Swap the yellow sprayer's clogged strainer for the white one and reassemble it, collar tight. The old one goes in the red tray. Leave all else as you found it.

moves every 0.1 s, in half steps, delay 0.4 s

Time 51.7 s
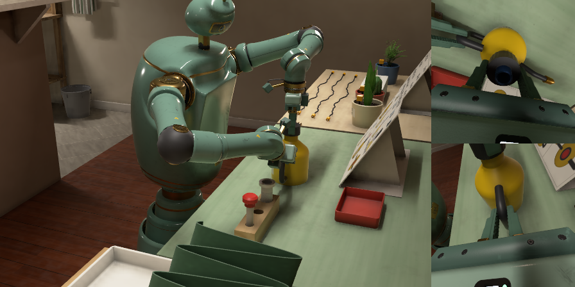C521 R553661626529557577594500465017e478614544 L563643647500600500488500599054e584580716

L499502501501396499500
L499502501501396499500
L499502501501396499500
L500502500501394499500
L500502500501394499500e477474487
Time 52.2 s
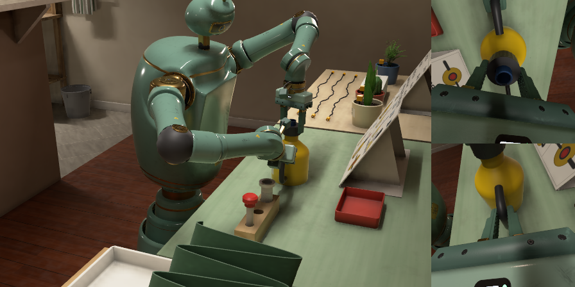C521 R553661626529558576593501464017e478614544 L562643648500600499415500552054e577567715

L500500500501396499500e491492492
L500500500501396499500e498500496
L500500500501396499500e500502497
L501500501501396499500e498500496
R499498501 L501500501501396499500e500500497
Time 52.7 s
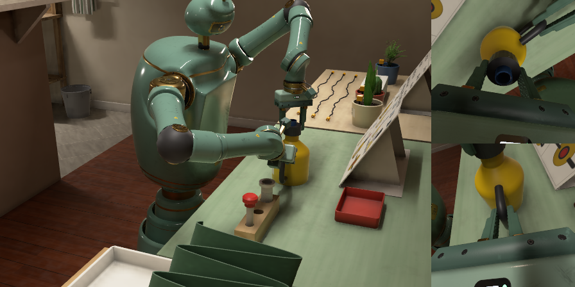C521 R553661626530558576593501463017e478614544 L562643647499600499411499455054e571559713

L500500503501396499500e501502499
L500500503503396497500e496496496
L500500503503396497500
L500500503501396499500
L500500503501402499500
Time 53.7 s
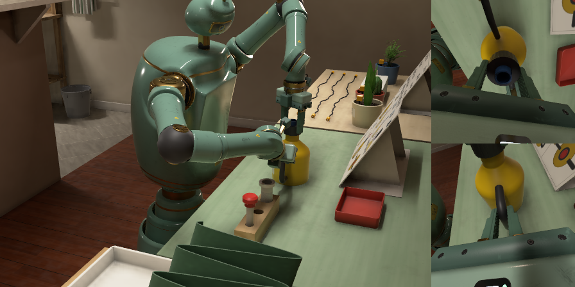C521 R553661626530558576593500464017e478614544 L562642647500600499570499429054e563552710

L500490503
L499492504
hold
L499498501
hold
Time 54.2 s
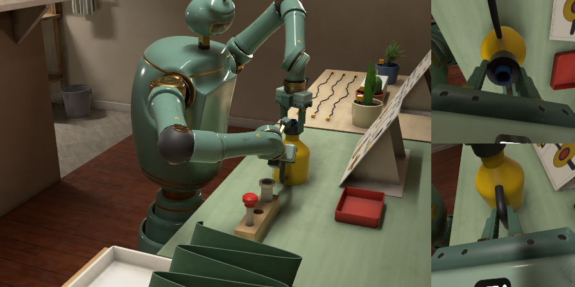C521 R553661626529557576593500464017e478614544 L562642647500600499571500429054e563551710

L499494501
L497474500501508501500e511506512
R499498501500500500529 L500450500501514501500e514504523
R499498501 L505426510500520500500e503492532
R497494500497500500500 L508418521500524500500e505492545
R494478495489496501500 L518442551501516499500e520504567
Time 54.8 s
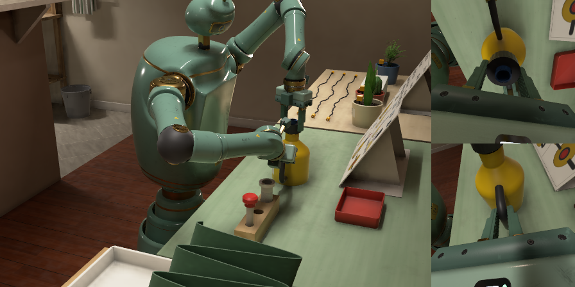C521 R553661626529557577593500464017e478614544 L562639647500600500568500427054e563552712

R495456490479490502500 L531476582
R494442492472486504500 L539496597501502501500
R493436496468484503500 L539502600
R499440504466484505500 L539504600
R505450515466484505500 L537504599e506532600
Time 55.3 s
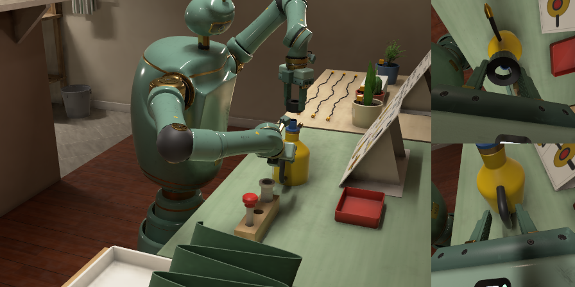C521 R552658625527562574594499466046e479610544 L565623655501600499557499418054e567551728

R511456526466482505500 L539504600e506546600
R513456533466484505500e574426543 L539504603e496546596
R512458535466484505500 L539504600e492550592
R512460535466484505500 L536504597e490556585
R514466535466484505500 L531504585e486550569
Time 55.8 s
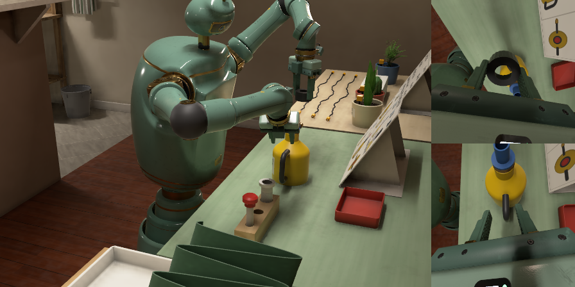C521 R553642626515582555598494481046e492594548 L576624682500600499556499417054e569559756

R516472539466484505500 L525504565e487540550
R518478546468484503500 L513502536e494526527
R519484550468484503503
R519494547470486503500 L499500501
R518502543475488501500
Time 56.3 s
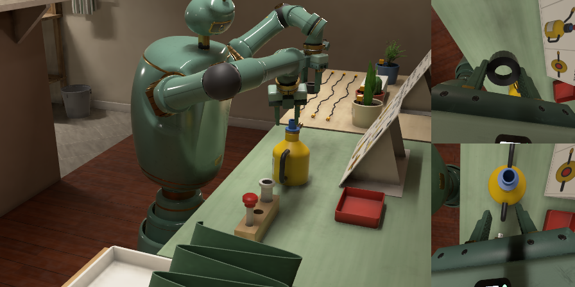C521 R557632635505596527600495499046e511575566 L586625707500600499557499418054e566573778

R508502526486492501500
R502500510496498499500
hold
hold
hold
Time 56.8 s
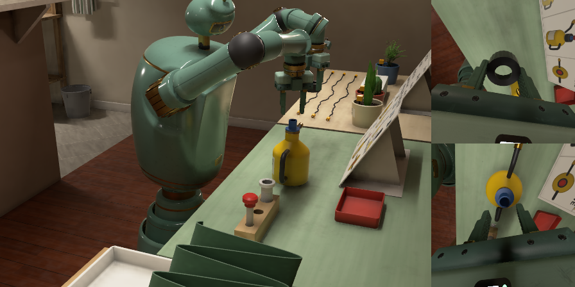C521 R562630648500600500599500513049e523565587 L588625710500600500557500418054e566574779

hold
hold
hold
hold
R501516499
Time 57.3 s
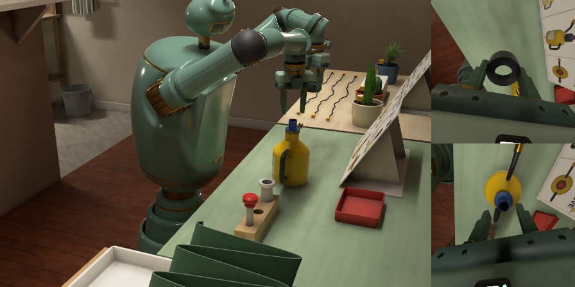C521 R562630648500600500599500513049e523565588 L588625710500600500557500418054e566574779

R500534497
R500542497
R500542500500500500491
R500534500
R500520500
R500508500
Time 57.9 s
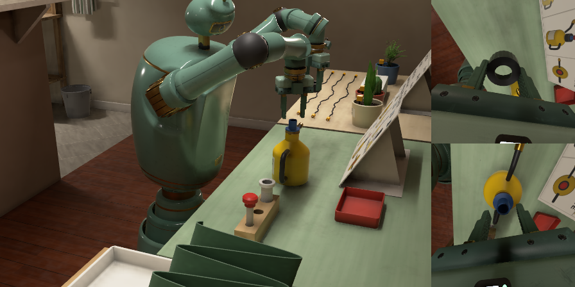C521 R562636648500600500599500513049e524568587 L588625710500600500557500418054e566574779

hold
hold
R497498500500500500473
hold
hold
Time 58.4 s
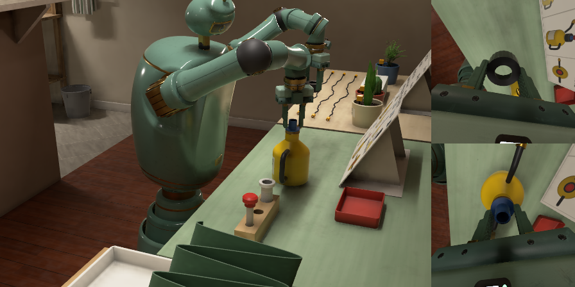C521 R563641648500600500599500513040e526571587 L588625710500600500557500418054e566574779

hold
R500500500
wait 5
R499500499
hold
hold
R500474500
R500444500
R499416501
R496402499
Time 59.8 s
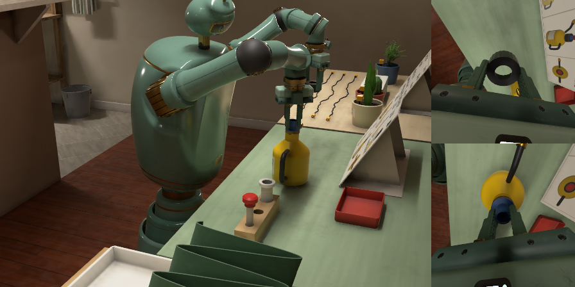C521 R563641648500600500599500513025e526571586 L587625710500600500557500418054e566574779

R493398493
R489408479
R476448449
R465490417
R461514403
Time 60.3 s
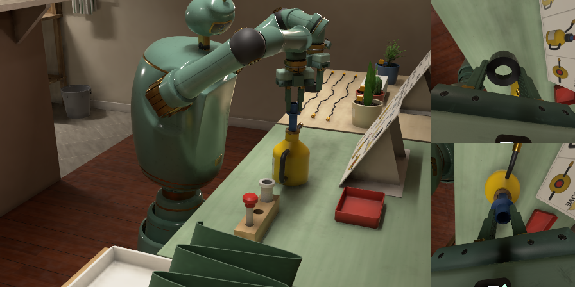C521 R562622647500600500599500513025e519560588 L588625710500600500557500418054e566574779

R458522403
R458524406e433518431
R460524404e430520437
R460524404e428526440
R460524404e425530446
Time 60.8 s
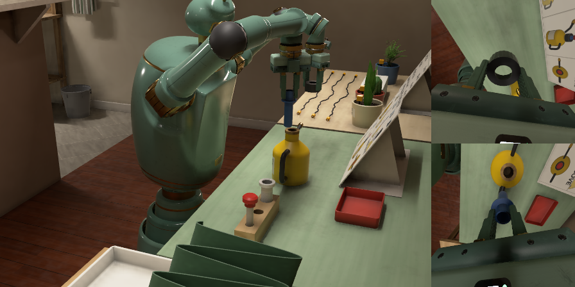C521 R554615626501600500599499513025e504560571 L588625710500600500557500418054e566574779

R460524404e423532451
R460524404
R458524403
R460526404
R461532406e433558469
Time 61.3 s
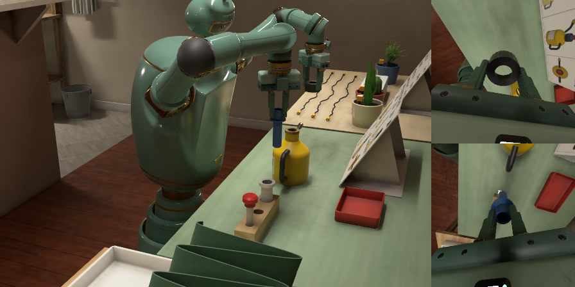C521 R544621602501600501599499513025e484568556 L587625710500600500557500418054e566574779

R464542411e442570472
R473564435e459564479
R484584461
R492580482
R497562494
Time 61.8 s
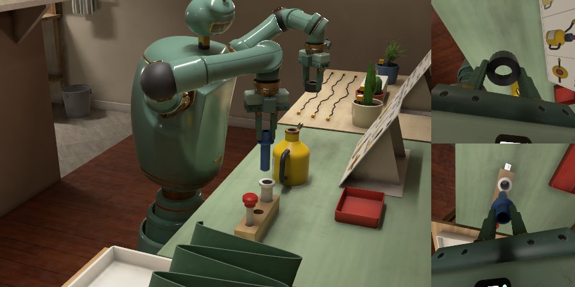C521 R533628576500600501599500513025e465583546 L587625710500600500557500418054e566574779

R500534500
hold
R499498501501500499500
hold
hold
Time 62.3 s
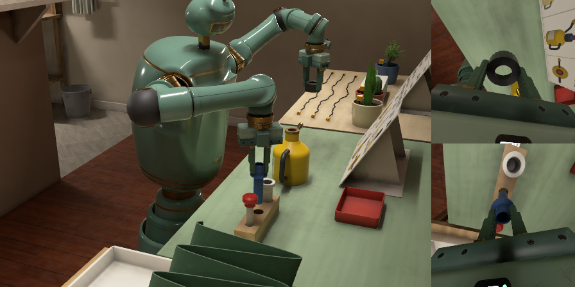C521 R530647568499600500599501513025e461592544 L588625710500600500557500418054e566574779

R501512499
R503524497
R500528497
R499528499
R499538501
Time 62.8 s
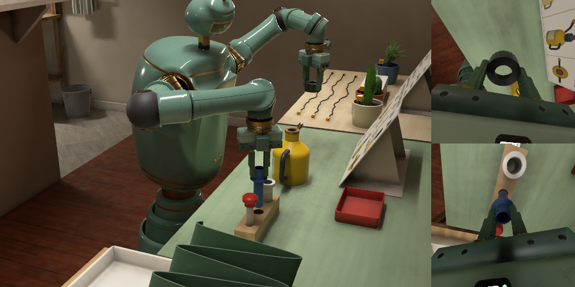C521 R530648568500600500599500513025e461593544 L587625710500600500557500418054e566574779

R500546500
R500540500
R499526501
R499510501499500499500
hold
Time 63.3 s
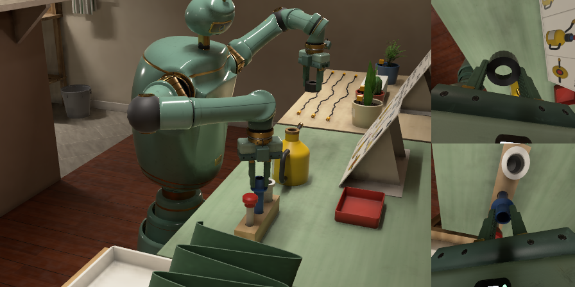C521 R530657568500600500599500513025e462596543 L587625710500600500557500418054e566574779

hold
R499500499500500500519
hold
R500500500
hold
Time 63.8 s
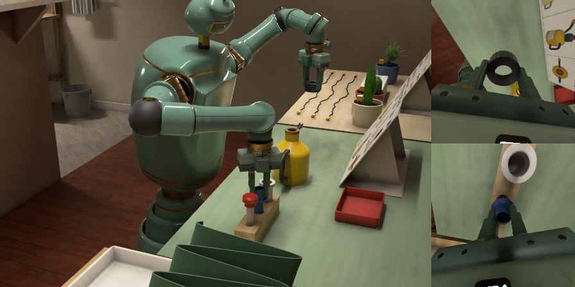C521 R530662568500600500599500513025e462597543 L587625710500600500557500418054e566574779

R500494500
R499472501
R500448506
R508430524500500500503
R518424546500500500507e533454508
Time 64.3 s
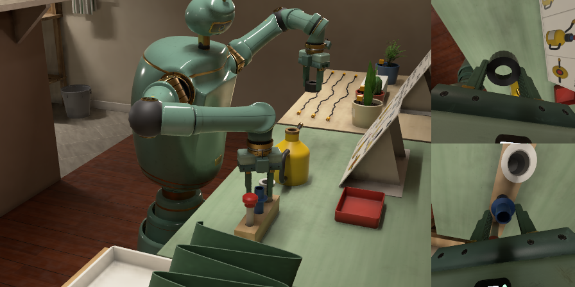C521 R530662568500600500599500513044e462597543 L587625710500600500557500418054e566574779

R528444574
R534468593501500501505
R539480600
R540480601500500500505
R540480601
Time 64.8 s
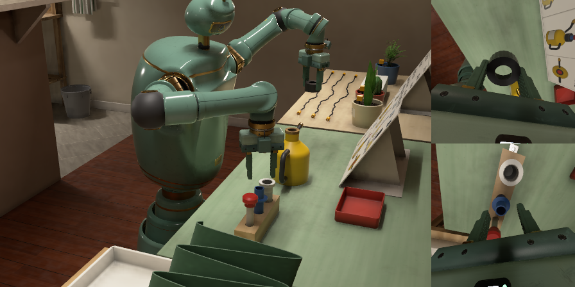C521 R533646575501600500599499513051e469588545 L587625710500600500557500418054e566574779

R540480601503500500505
R540482601
R540486601
R541490604
R541494604
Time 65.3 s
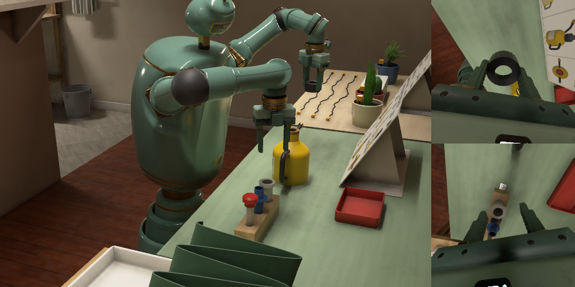C521 R544640603500600499599500513066e495579554 L587625710500600500557500418054e566574779

R542498603e576488580
R542502600e568492580
R534504585e557504571
R525504565e539506552
R513502536501500499500
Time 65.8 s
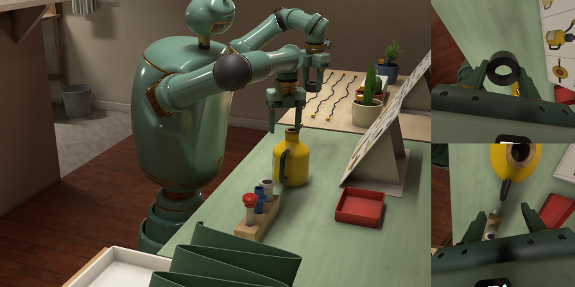C521 R557637634500600500599500513066e518574573 L588625710500600500557500418054e566574779

hold
R503500500
hold
R500502500
R499520499
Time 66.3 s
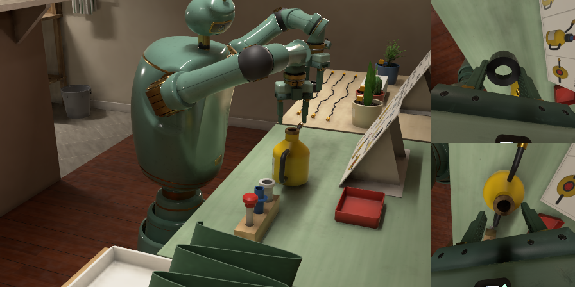C521 R562638648500600500599500513066e527574585 L588625710500600500557500418054e566574779

R498538496500500500494
R498536496
R500526497
R499512499
hold
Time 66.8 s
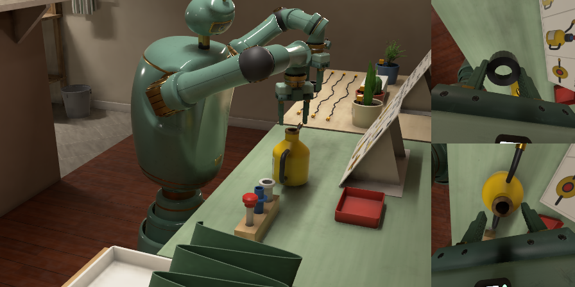C521 R562643648500600500599500513060e528577584 L587625710500600500557500418054e566574779

hold
R499500501500500500473
hold
hold
hold
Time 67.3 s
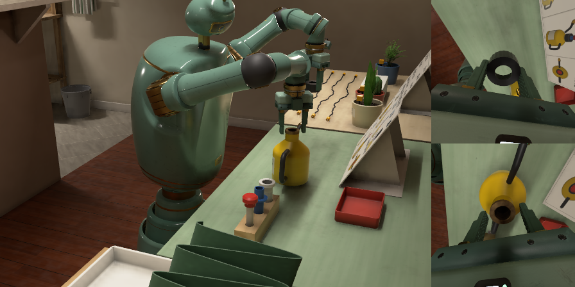C521 R562646647500600500599500513060e529579584 L588625710500600500557500418054e566574779

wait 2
R500472500
R499444499
R497420500
R497404500
R499396499
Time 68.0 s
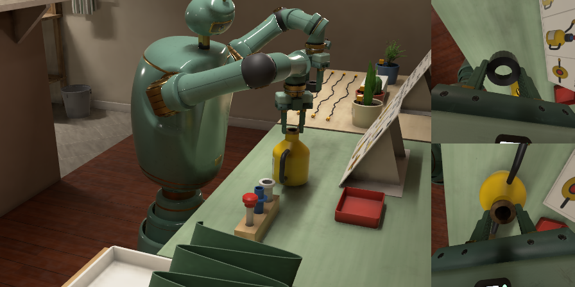C521 R563642647500600500599500513045e528578584 L588625710500600500557500418054e566574779

R505400491
R524432462
R542470433
R552500415
R554516414
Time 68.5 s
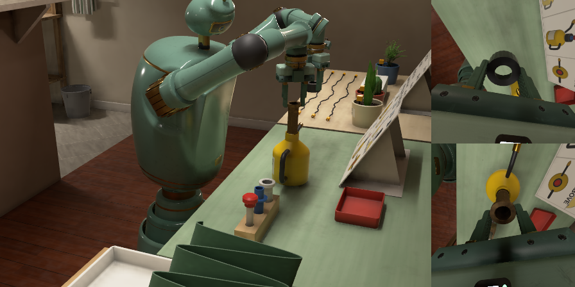C521 R563619646500600500599500513045e522564586 L587625710500600500557500418054e566574779

R554526417
R554532417
R554538417500500497500
R553542418
R550542418
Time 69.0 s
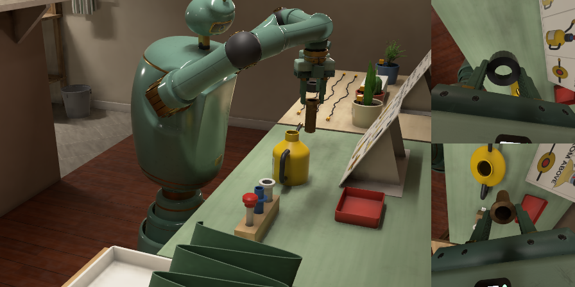C521 R577618625499600500599501513045e519566581 L587625710500600500557500418054e566574779

R551542420
R551546420
R549554425
R538570440
R528584458
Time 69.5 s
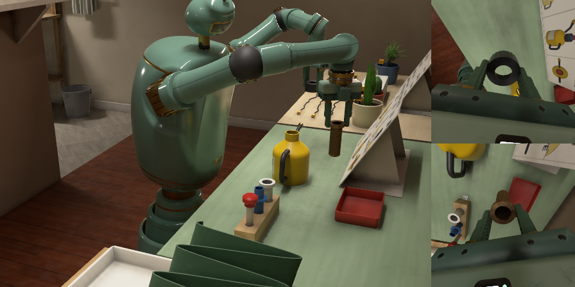C521 R591629603499600501599500513045e522575577 L587625710500600500557500418054e566574779

R516578477
R507560493
R500532500
R499510501
hold
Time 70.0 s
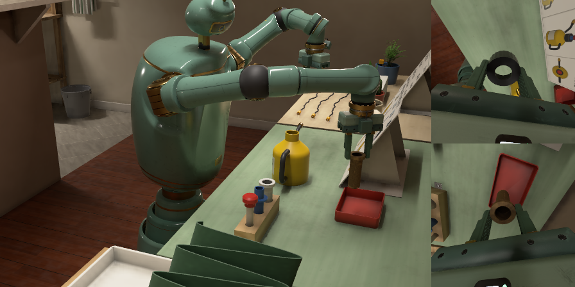C521 R600650588499600501599500513045e528588578 L588625710500600500557500418054e566574779

hold
R497518500
R497536500
R500542500
R500538500
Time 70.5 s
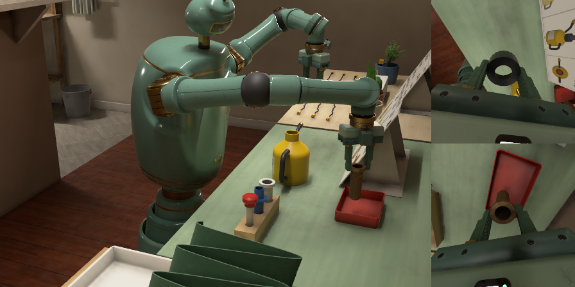C521 R600652588500600500599500513045e528590577 L588625710500600500557500418054e566574779

R499528501
R499516501
R500506500
hold
hold
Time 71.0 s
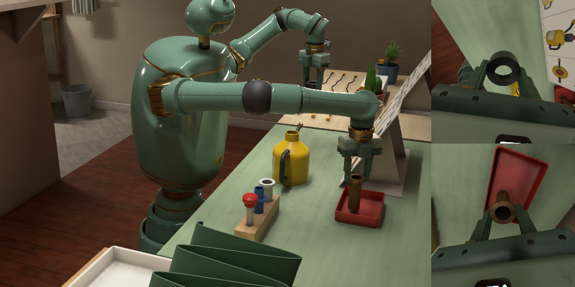C521 R600662588500600500599500513045e529595576 L588625710500600500557500418054e566574779

hold
hold
R497500500500500500519
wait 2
R500498500
R500494500
